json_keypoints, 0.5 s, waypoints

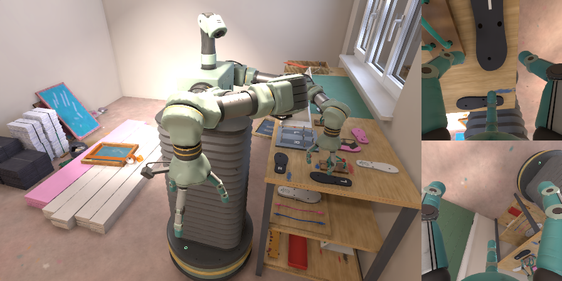R 165 -589 277, 0 0 -100, 0 100 0, 142, tips 0 -82 147, 71 41 147, -71 41 147. L 542 -40 77, 0 -1 -100, 38 -93 0, 92, tips 0 54 147, 47 -27 146, -47 -27 146. Base. Camera 342 -974 709, -27 81 -52, 95 30 -3
{"right": {"points": [165.1, -588.9, 397.0, 164.8, -669.8, 276.9, 164.8, -507.7, 277.1], "thumb": [0.0, -81.8, 146.7], "index": [70.7, 40.8, 146.7], "middle": [-70.7, 40.8, 146.7]}, "left": {"points": [542.1, -38.9, 196.9, 562.9, -91.1, 77.1, 520.6, 12.0, 76.7], "thumb": [0.0, 53.8, 147.0], "index": [46.5, -27.0, 146.4], "middle": [-46.5, -26.7, 146.4]}, "base": [0.0, 0.0, 0.000]}

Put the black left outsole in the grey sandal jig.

{"right": {"points": [165.2, -588.7, 397.0, 164.9, -669.8, 277.0, 164.9, -507.7, 277.1]}, "left": {"points": [541.9, -40.8, 133.0, 563.8, -92.2, 12.9, 520.4, 11.0, 13.0], "index": [46.8, -27.3, 146.4], "middle": [-46.8, -27.0, 146.4]}, "base": [0.0, -0.1, 0.000]}
